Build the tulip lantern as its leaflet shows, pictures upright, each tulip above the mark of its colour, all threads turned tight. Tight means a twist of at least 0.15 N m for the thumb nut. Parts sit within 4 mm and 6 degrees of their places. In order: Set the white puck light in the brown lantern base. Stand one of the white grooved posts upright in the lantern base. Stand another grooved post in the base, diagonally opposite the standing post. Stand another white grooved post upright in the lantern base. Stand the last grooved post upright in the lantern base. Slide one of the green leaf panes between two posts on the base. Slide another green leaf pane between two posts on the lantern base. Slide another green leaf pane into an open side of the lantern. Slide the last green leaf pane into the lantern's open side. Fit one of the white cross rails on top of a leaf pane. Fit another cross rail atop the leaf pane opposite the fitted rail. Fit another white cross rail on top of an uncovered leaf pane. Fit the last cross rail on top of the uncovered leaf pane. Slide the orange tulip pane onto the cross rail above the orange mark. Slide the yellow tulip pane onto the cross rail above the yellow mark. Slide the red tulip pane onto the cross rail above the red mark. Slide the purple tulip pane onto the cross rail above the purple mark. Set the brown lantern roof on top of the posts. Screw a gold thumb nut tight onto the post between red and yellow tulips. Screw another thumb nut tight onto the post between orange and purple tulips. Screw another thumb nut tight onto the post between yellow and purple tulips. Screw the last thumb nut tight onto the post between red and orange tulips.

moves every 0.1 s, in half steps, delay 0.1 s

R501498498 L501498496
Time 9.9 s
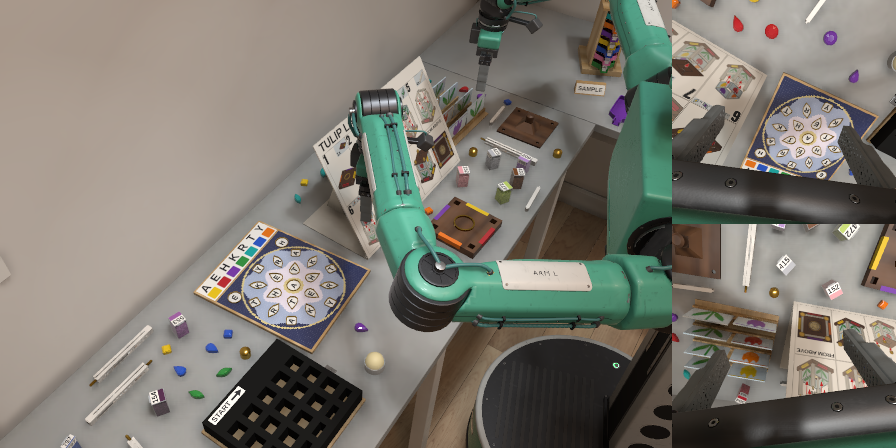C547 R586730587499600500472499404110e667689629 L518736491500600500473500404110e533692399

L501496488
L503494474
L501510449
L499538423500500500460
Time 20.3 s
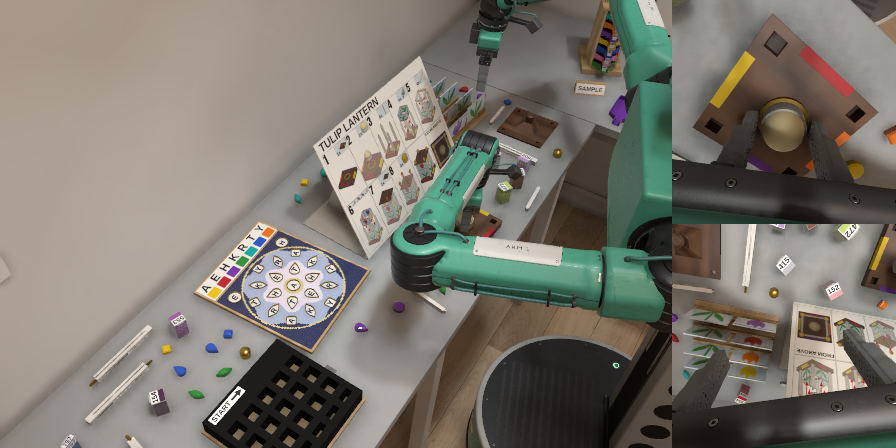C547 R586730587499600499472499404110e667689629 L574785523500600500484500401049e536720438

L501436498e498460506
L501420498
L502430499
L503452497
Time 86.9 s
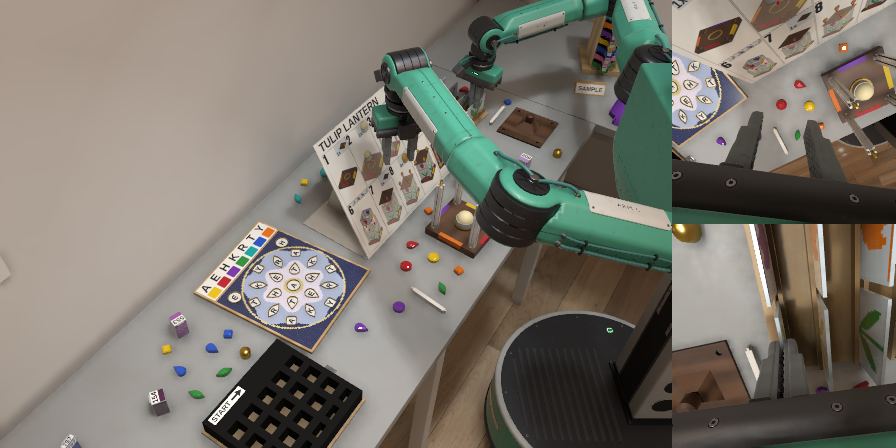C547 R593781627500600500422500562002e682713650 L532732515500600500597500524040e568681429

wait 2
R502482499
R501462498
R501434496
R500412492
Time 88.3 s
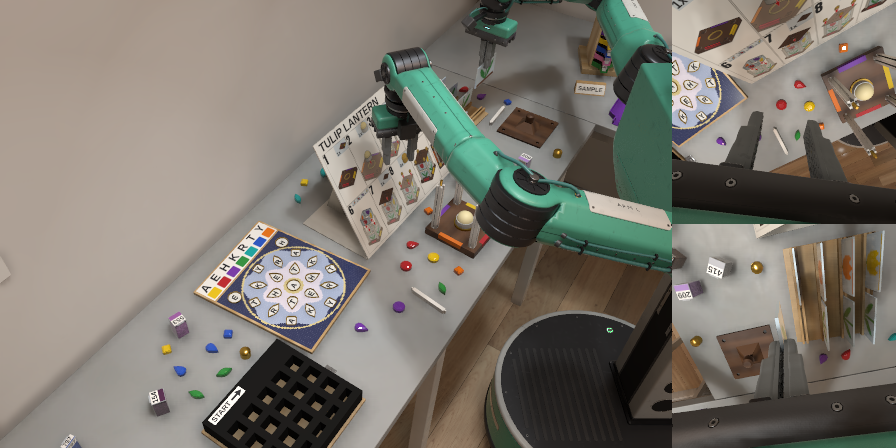C547 R591735606500600500422500562002e664707651 L532732515500600500597500524040e568681429

R492452382
R493464376e393450480
R491476376e394444472
R492482374500500500500e388442462
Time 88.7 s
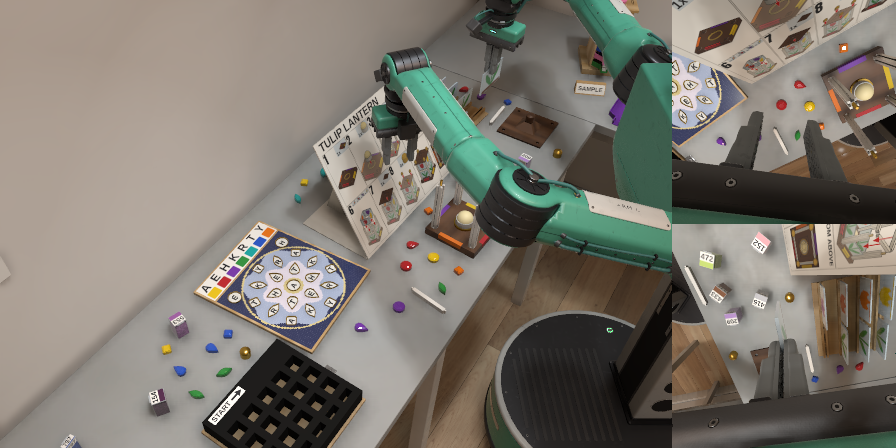C547 R589726581500600501422500562002e641697647 L532732515500600500597500524040e568681429

R492492372
R492500372
R490508373
R490514373e390458422
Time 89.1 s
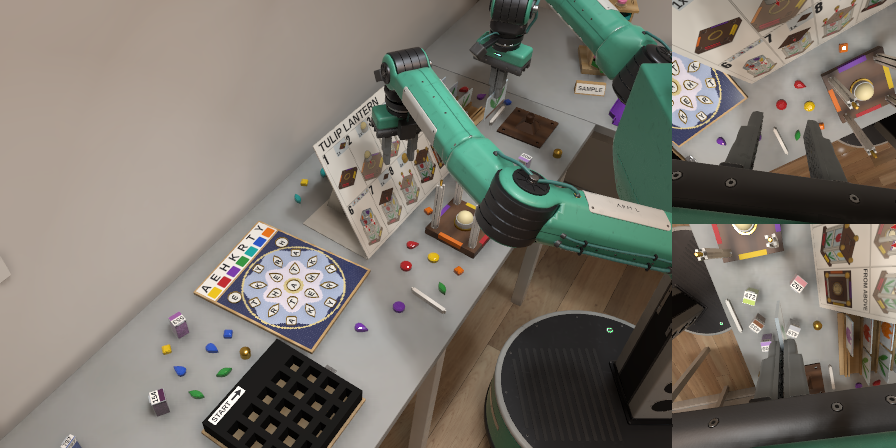C547 R586724554500600501422499562002e615686635 L532732515500600500597500524040e568681429

R492520374e397462413
R491526376e401474404
R491538384e409490406
R493542401e425500414
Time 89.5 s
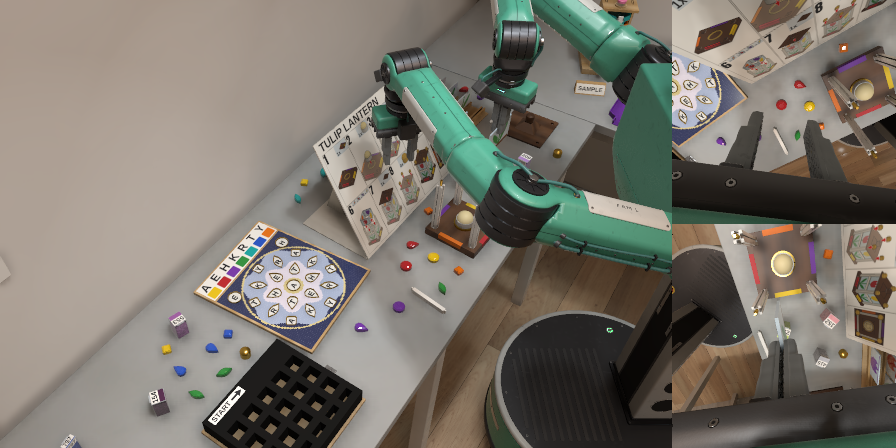C547 R584729527500600501422500562002e593679614 L532732515500600500597500524040e568681429

R495540433e451506442
R498532462e473510468
R500516484e487510486
hold
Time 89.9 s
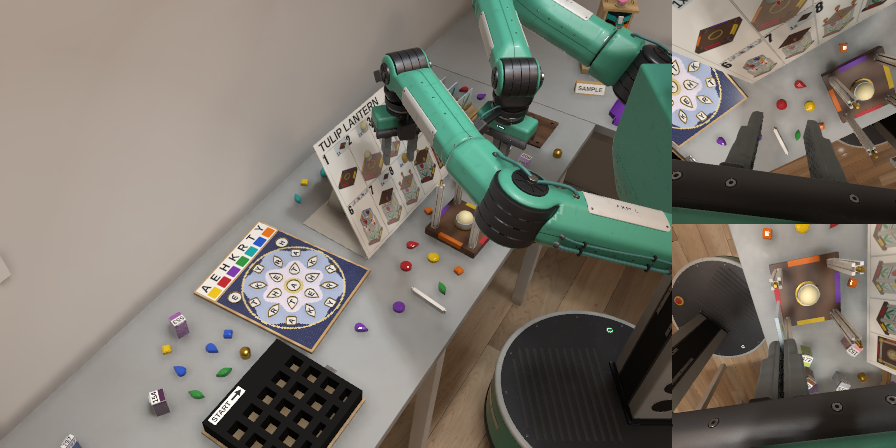C547 R582737514500600500422500562002e586680606 L532732515500600500597500524040e568681429

hold
hold
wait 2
R501500498
hold
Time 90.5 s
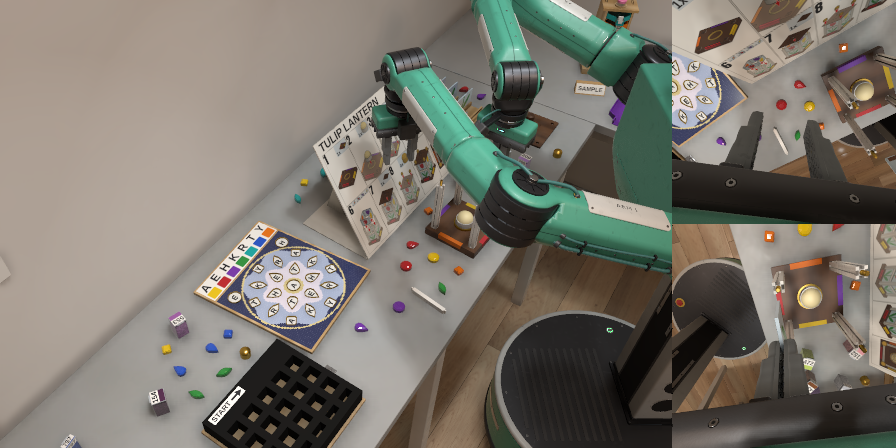C547 R582737514500600500422500562002e586680606 L532732515500600500597500524040e568681429

hold
R502498499
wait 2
R499500496
R496504491499500502500
R498506491
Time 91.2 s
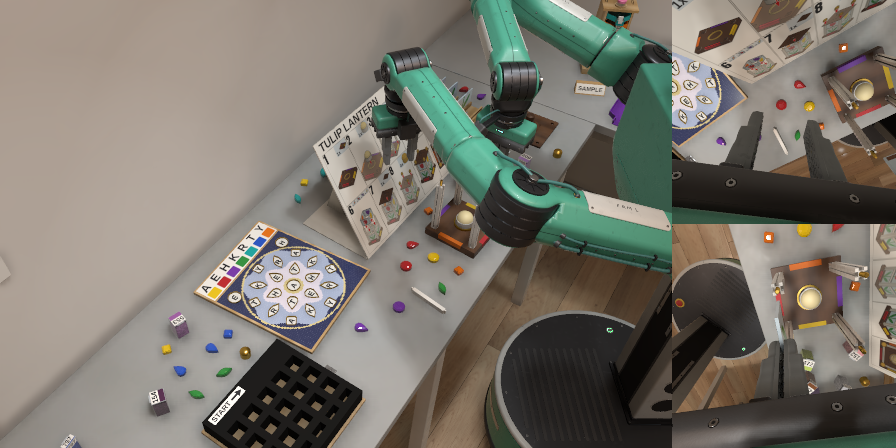C547 R581738514500600500422500562002e586681605 L532732515500600500597500524040e568681429

R501508496
R502510499
R502510499
R502510499
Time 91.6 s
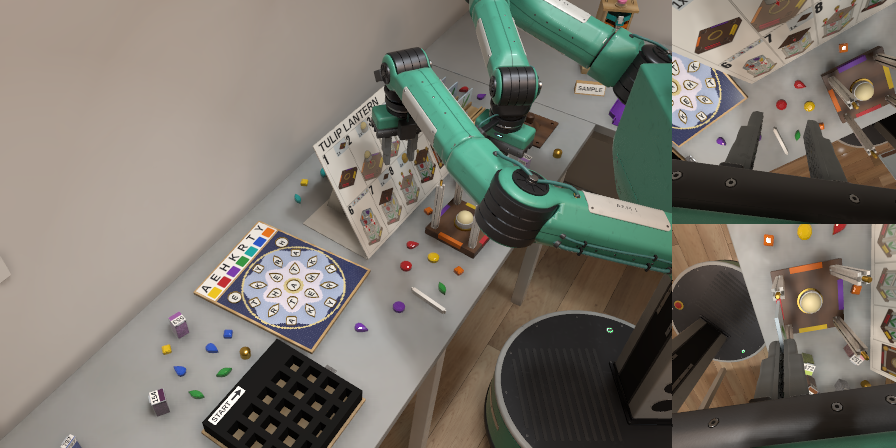C547 R581740513499600500422500562002e585682605 L532732515500600500597500524040e568681429

R502510499
R502508499
R501508496
R501510496
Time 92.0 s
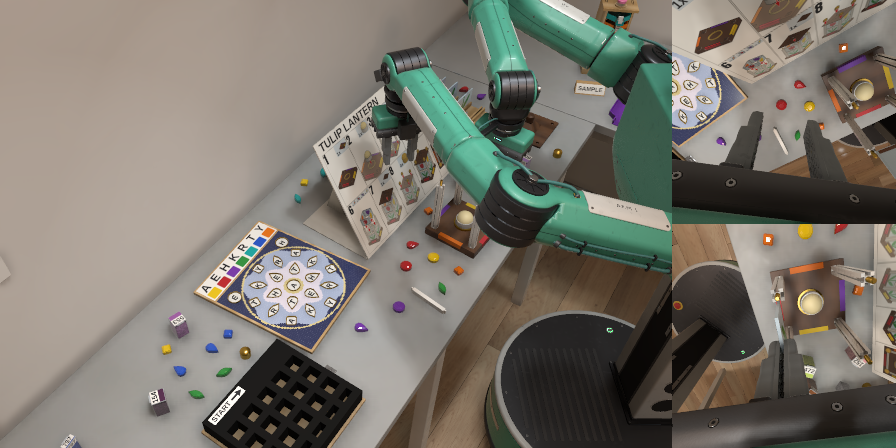C547 R581743513499600500422500562002e585683605 L532732515500600500597500524040e568681429

R502510499
hold
R502500499
hold
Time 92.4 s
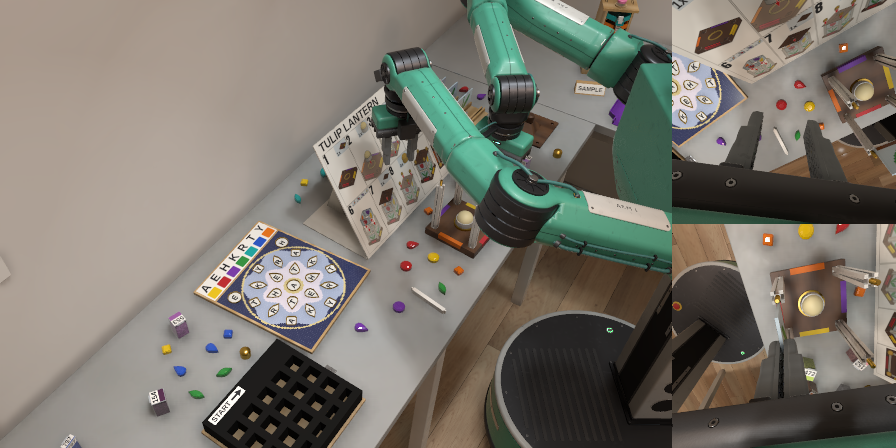C547 R581744513499600500422500562002e584684605 L532732515500600500597500524040e568681429

hold
hold
R502512499
R502528499
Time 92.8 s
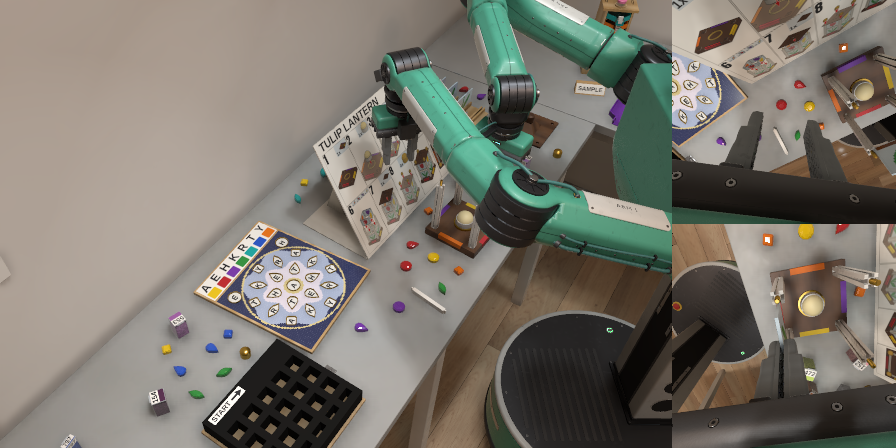C547 R581745513499600500422500562002e584685605 L532732515500600500597500524040e568681429

R502548499
R501564496
R501574496e488542499
R502576499e489540493
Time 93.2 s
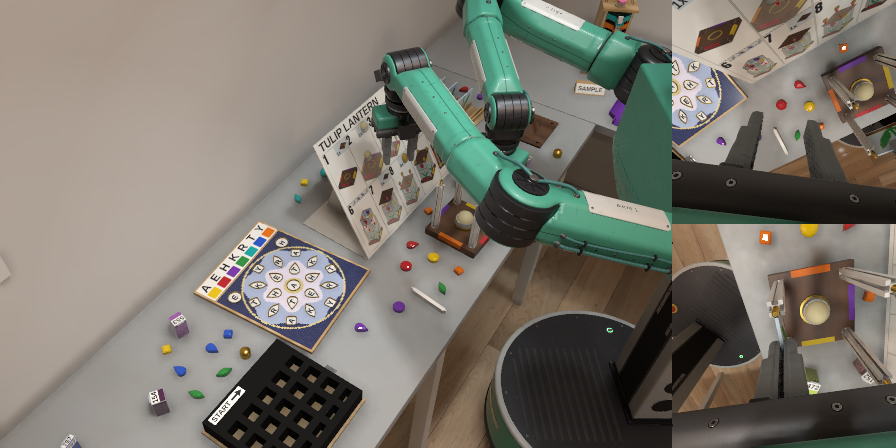C547 R581759513500600500422500562002e582692604 L532732515500600500597500524040e568681429

R502572499499500502500e491540496
R503566497e491540494
R502550499
R502532499
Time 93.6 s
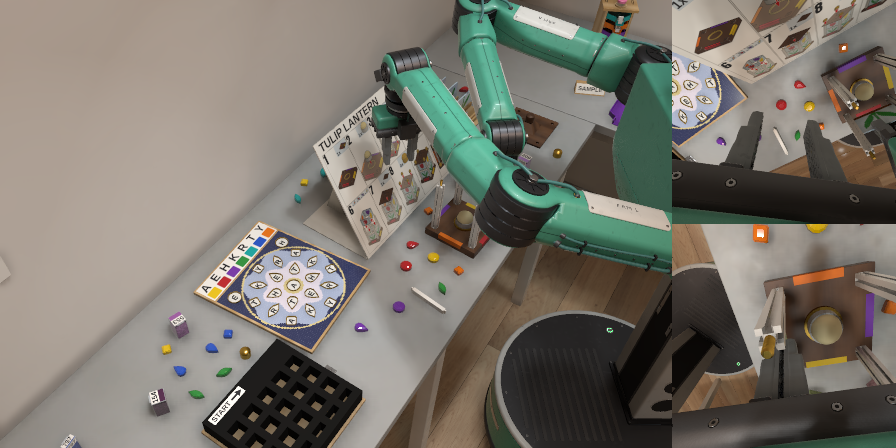C547 R581774513499600500422499562002e580700603 L532732515500600500597500524040e568681429

R501516498
R502506499500500500517
hold
hold
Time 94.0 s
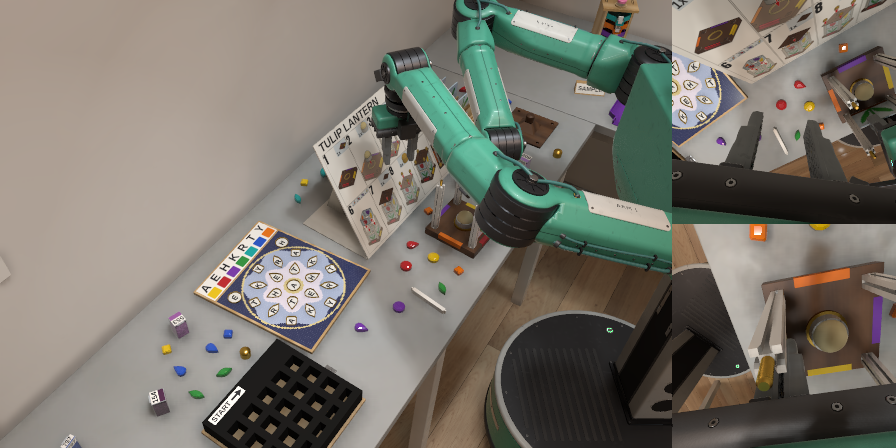C547 R581776513499600500422499562002e580702603 L532732515500600500597500524040e568681429

hold
hold
hold
hold
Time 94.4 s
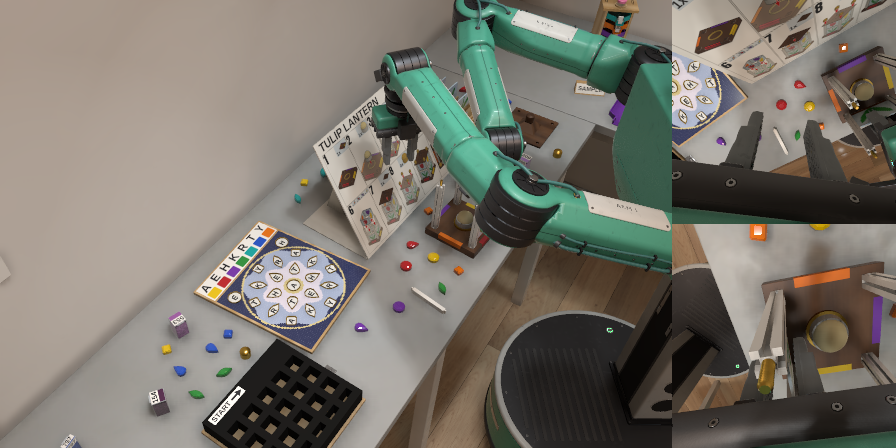C547 R581776513499600500422499562019e580702603 L532732515500600500597500524040e568681429

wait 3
R501482498
R501460498
R501430502
R501406511
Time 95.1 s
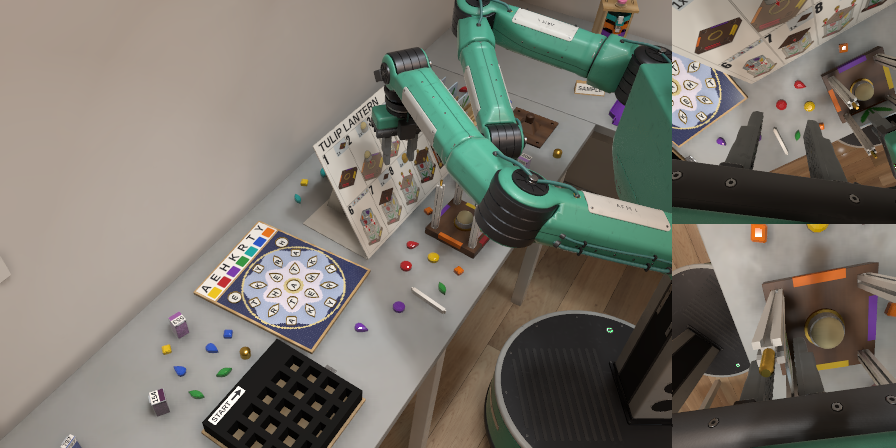C547 R581770513499600499422499562019e581697604 L532732515500600500597500524040e568681429

R500398531e535444538
R497404553e551452557
R495418575e566472573
R494436594501502498500e579490585
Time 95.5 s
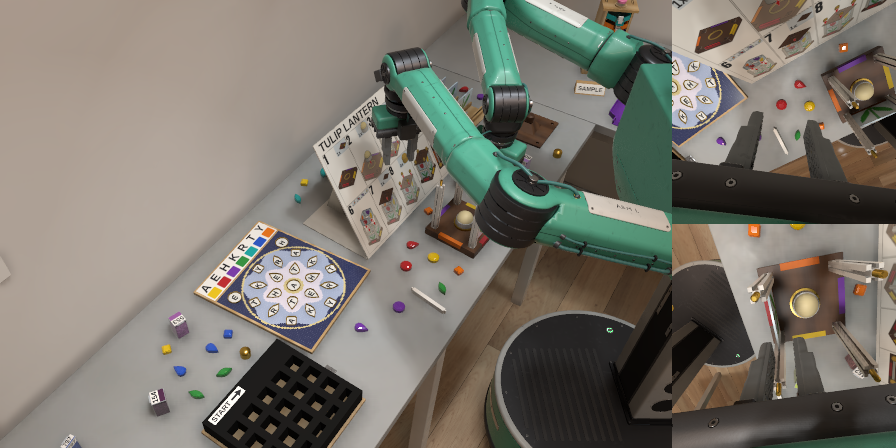C547 R580749522499600499422499562019e592687616 L532732515500600500597500524040e568681429

R492452610e592504590
R491464620e601518588
R492476624e607526582
R492488626
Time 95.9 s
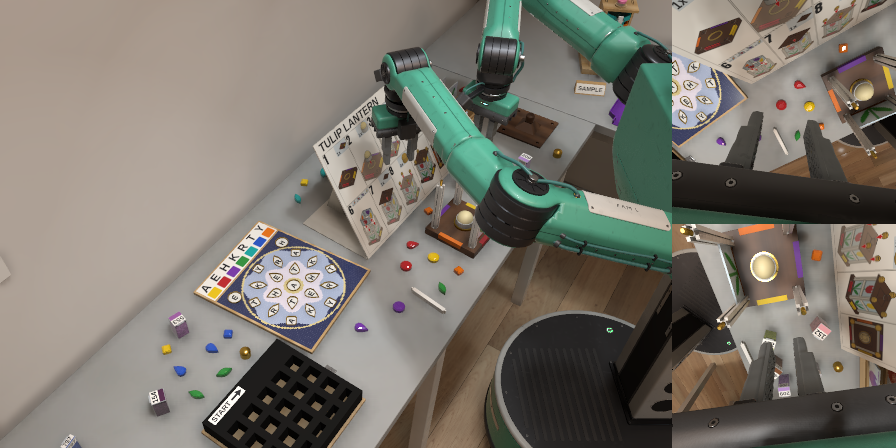C547 R579739547499600499422500563019e615690636 L532732516500600500597500524040e568681429

R491498628
R489504629502500501521
R489512627
R489518627
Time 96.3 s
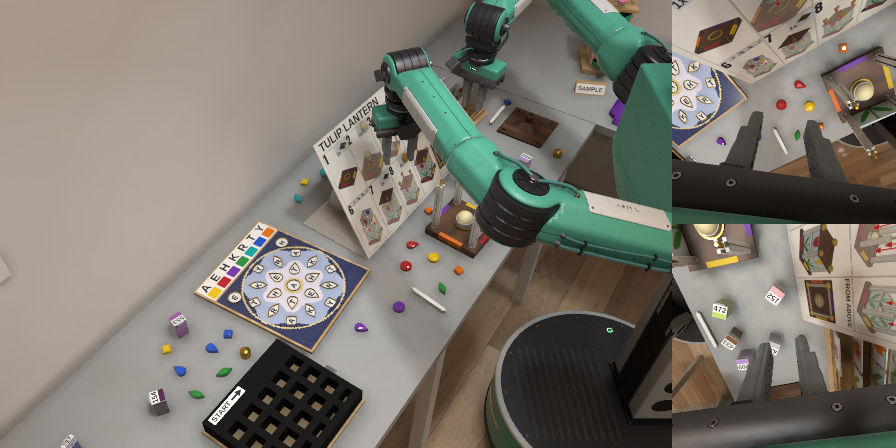C547 R577740576499600499422500563040e638699647 L532732515500600500597500524040e568681429

R490524626
R492530626
R490538624
R490544624
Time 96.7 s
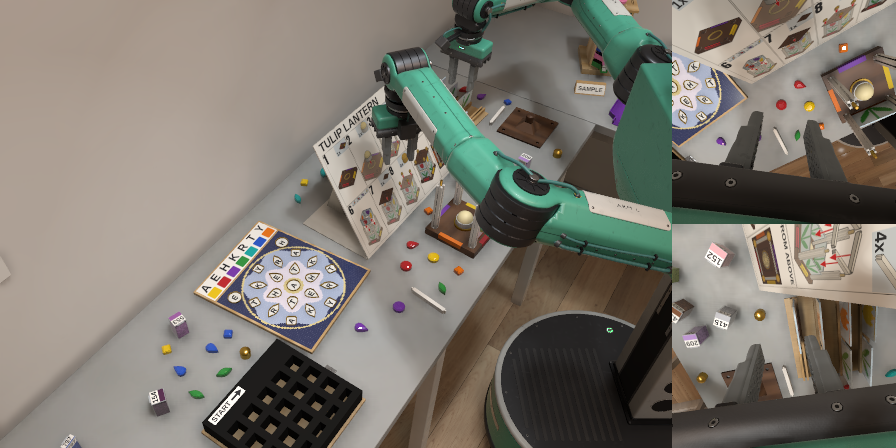C547 R575745604499600499422500563040e655706651 L532732515500600500597500524040e568681429

R490552615
R492558603
R494568587
R494572571
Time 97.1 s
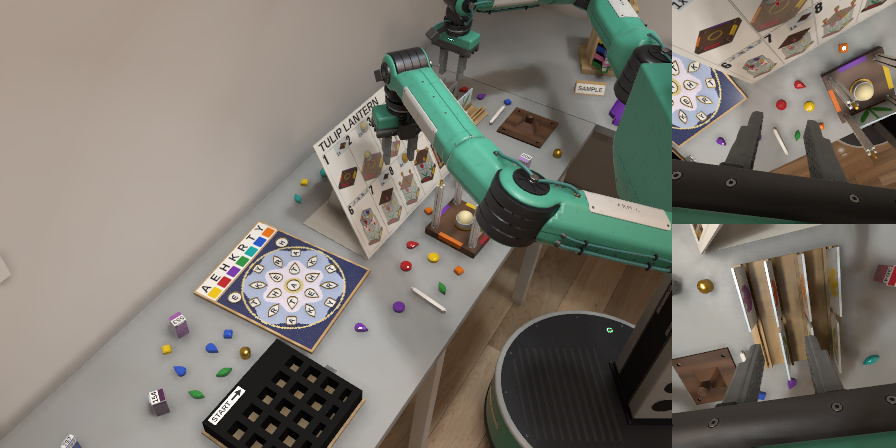C547 R574757628500600499422500563040e663708651 L532732515500600500597500524040e568681429

R497562545502502501500
R499544520
R501520504502500501500
R501504498
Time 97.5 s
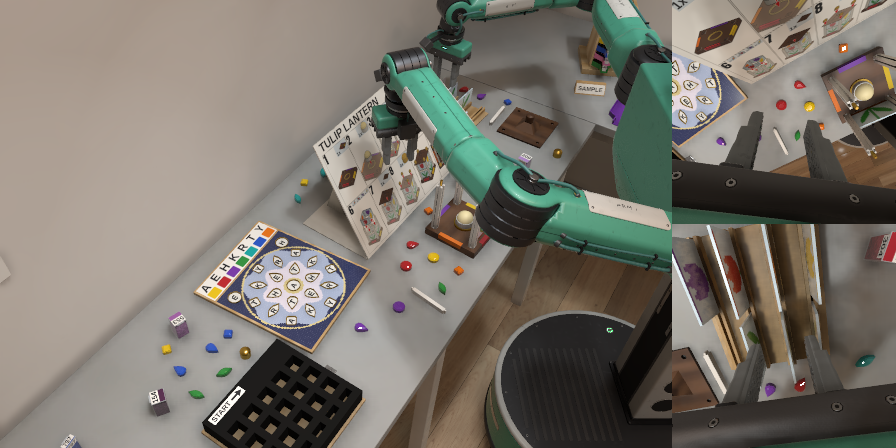C547 R573769637500600499423500564040e664709651 L532732515500600500597500524040e568681429

hold
hold
R512506509500500500479
R522518518
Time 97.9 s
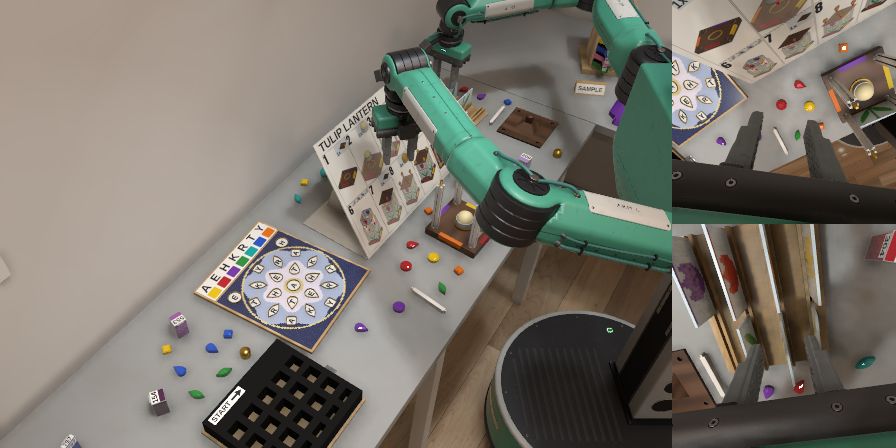C547 R573770637500600500423500563040e665709651 L532732515500600500597500524040e568681429

R521532516
R513542507
R506536502
R502524499
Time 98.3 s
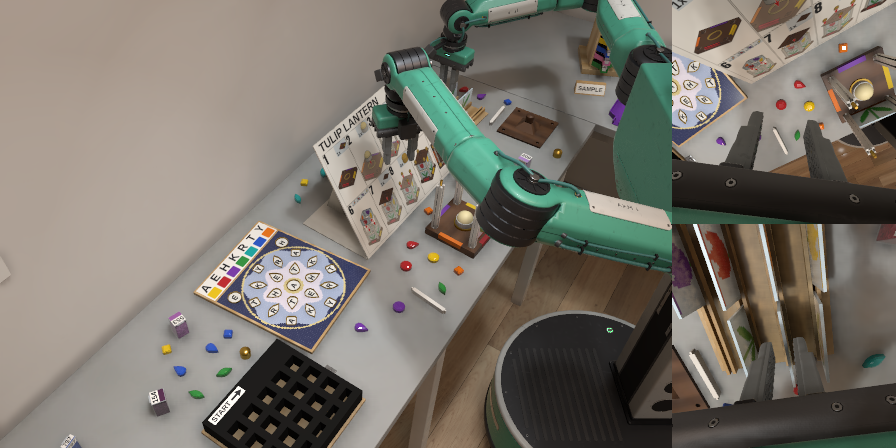C547 R576778640500600500423500563019e667709651 L532732515500600500597500524040e568681429

R502512499
R502504499
hold
R502498499
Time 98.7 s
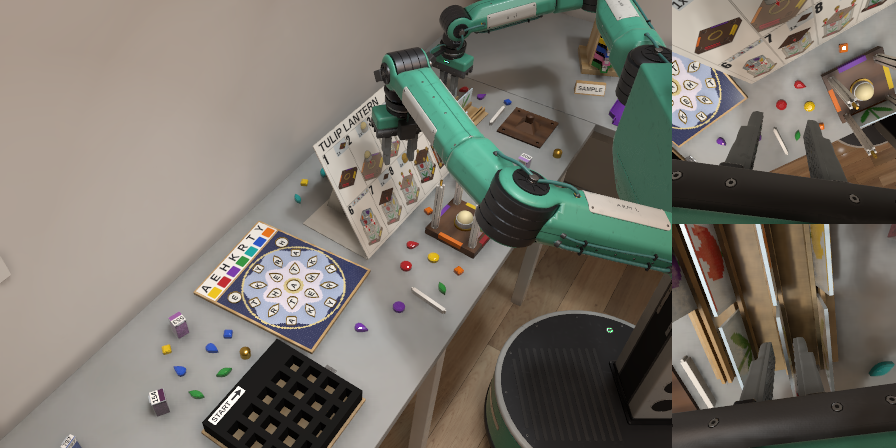C547 R576781640500600500423500563019e667709651 L532732515500600500597500524040e568681429

R502498499500498500481
hold
hold
hold
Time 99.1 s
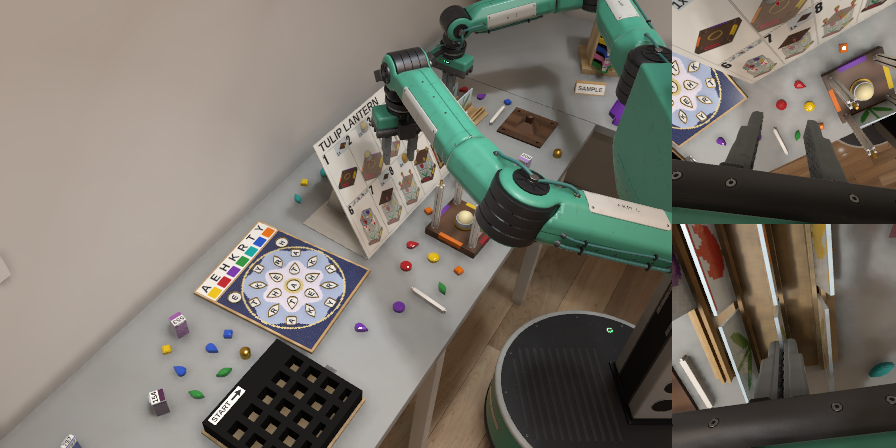C547 R576781641500600500422500563002e667709651 L532732515500600500597500524040e568681429

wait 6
R502478499
R501458496502502501500
R502434494502510501500
R503418490500520500500
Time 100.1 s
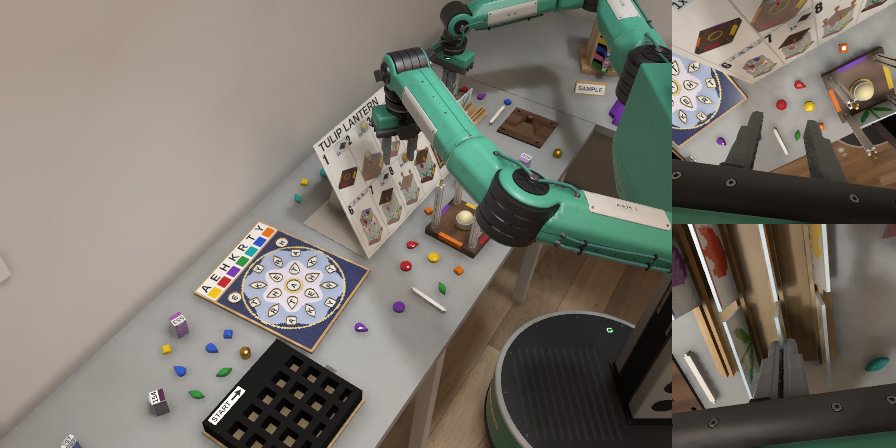C547 R576775640500600501423500564002e668709651 L532732515500600500597500524040e568681429

R503414482500530500500
R502416469500540500500
R502412447501552498500
R502410428501564498500
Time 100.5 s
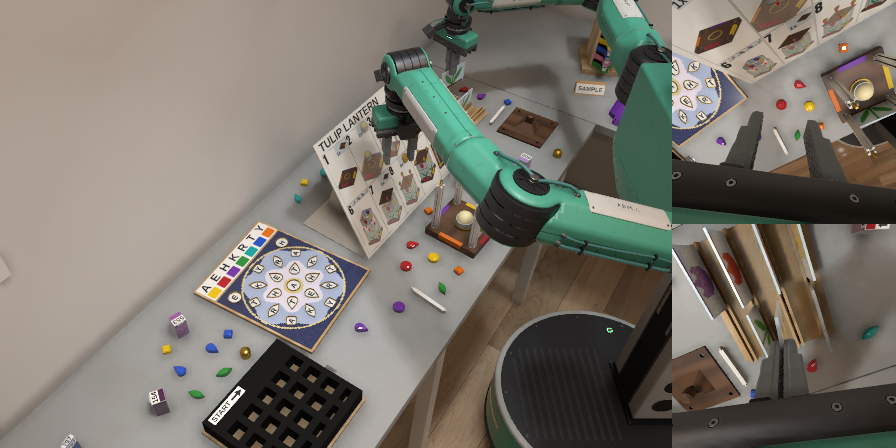C547 R577757635500600500442500582002e667708651 L532732515500600500597500524040e568681429

R504420414500570500500
R506432406500572500500
R507444401501572498500
R506454398501570498500
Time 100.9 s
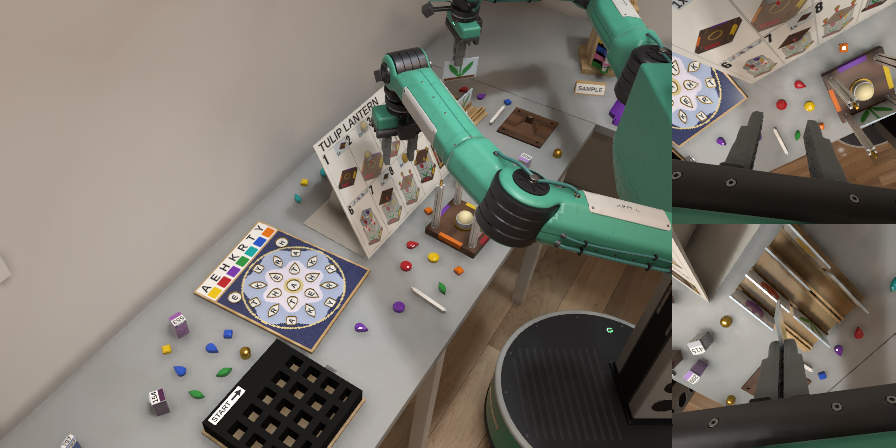C547 R577740617500600500491499600002e658707651 L532732515500600500597500524040e568681429

R506460390500570500500e436478492 Le498504506
R506466382500572500500
R506470373500566500500
R507478370500556500500
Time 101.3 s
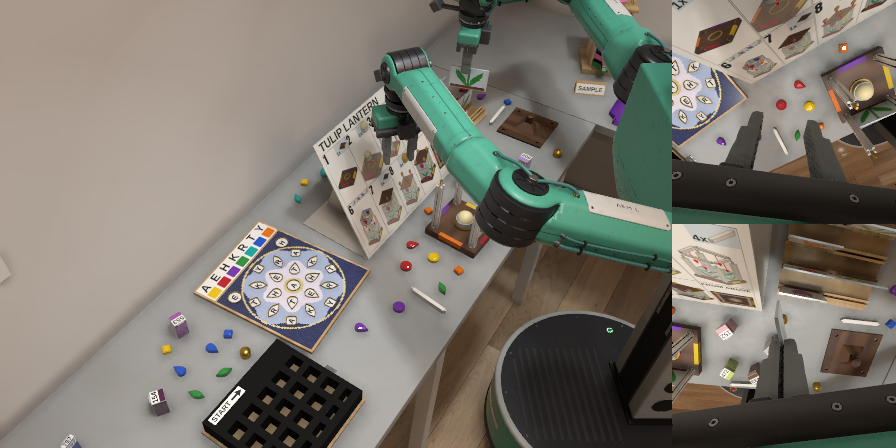C547 R578732592500600501543499590002e642702648 L532732515500600500597500524040e568681429

R506484367500538500500e401468468
R506492365498518499500e396464456
R506498365498506499500e392468447
R508506368e391468434
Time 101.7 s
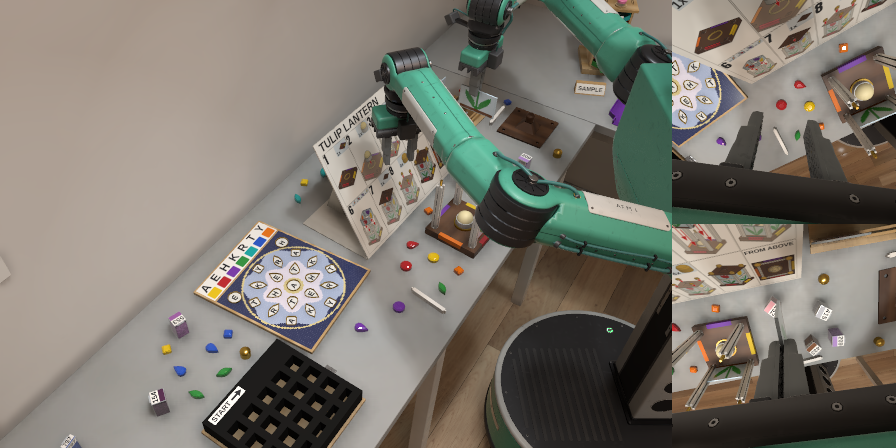C547 R578730563500600501562499578002e619694639 L532732515500600500597500524040e568681429

R506518375
R507526388
R504528420
R503526455
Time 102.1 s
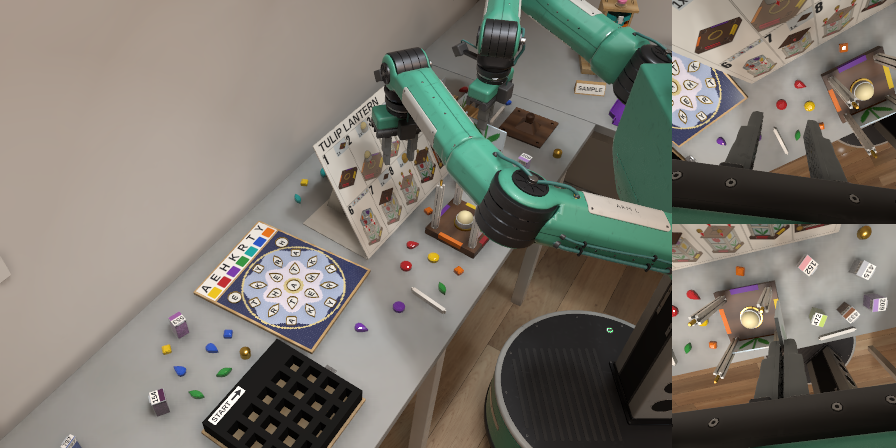C547 R579734538500600501562499578002e600690625 L532732515500600500597500524040e568681429

R503516480
hold
hold
hold
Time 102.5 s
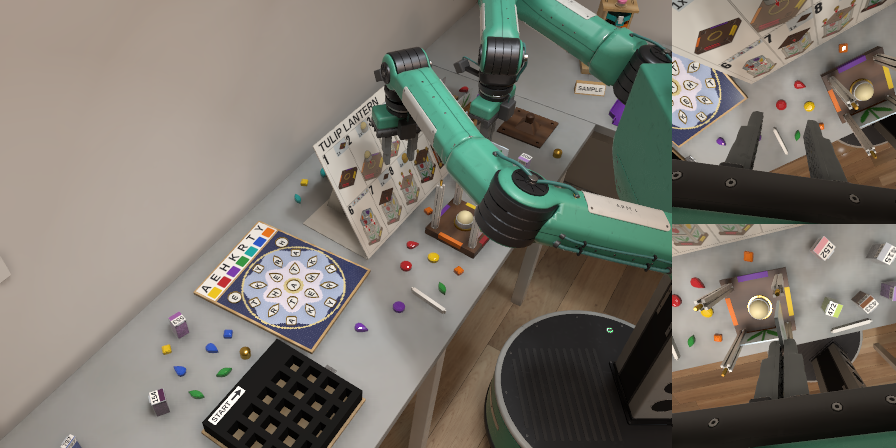C547 R579737535500600500562500578002e599691624 L532732516500600500597500524040e568681429

hold
hold
R502502499
R502506499499500502500
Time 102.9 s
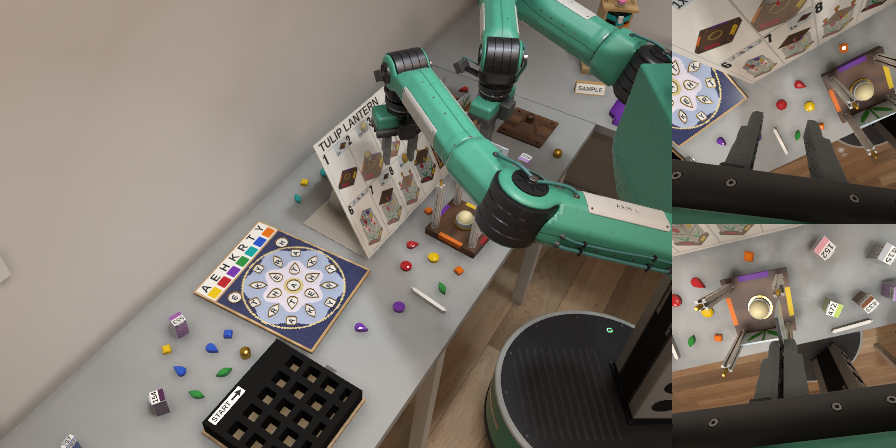C547 R579737535500600500562500578002e598691624 L532732515500600500597500524040e568681429

R502508499
R502508499
R501508498
R501510498
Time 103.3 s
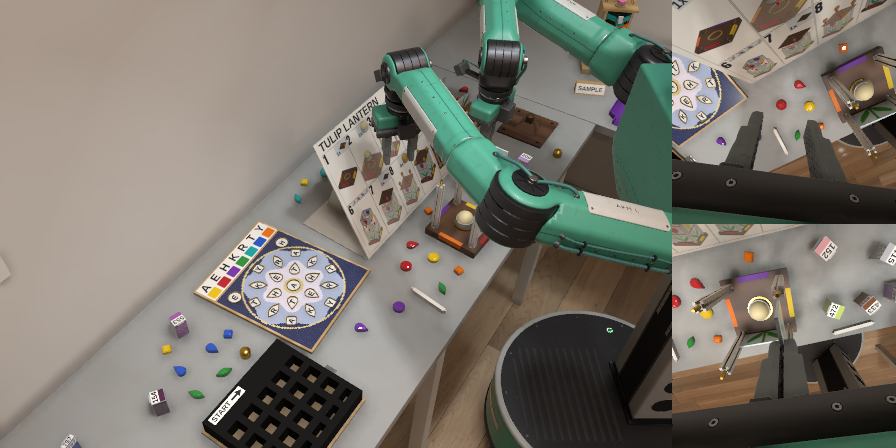C547 R579739535500600500562501578002e599692624 L532732515500600500597500524040e568681429

R502510499
R502508499
R502508499
R503510497
